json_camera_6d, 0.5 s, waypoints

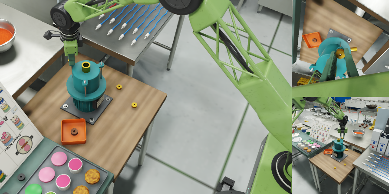R -296 -141 1284, -13 61 78, -22 -78 58, 23. Base. Camera 1190, 12 -61 -78
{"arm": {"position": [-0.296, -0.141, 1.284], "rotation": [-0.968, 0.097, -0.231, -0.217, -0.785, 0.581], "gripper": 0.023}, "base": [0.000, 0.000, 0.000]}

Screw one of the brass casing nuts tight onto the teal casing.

{"arm": {"position": [-0.296, -0.140, 1.284], "rotation": [-0.989, -0.139, -0.047, 0.080, -0.778, 0.623], "gripper": 0.000}, "base": [0.000, 0.000, 0.000]}
